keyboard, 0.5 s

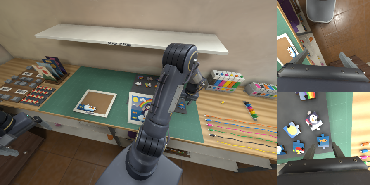R 331 620 440, 0 100 0, 96 0 -28, 56. L -426 435 130, 0 100 0, -60 0 -80, 110. Base. Head -53 49. Camera 675, 0 75 66, 100 0 0

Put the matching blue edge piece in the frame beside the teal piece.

R> a1 f26 s1 e1
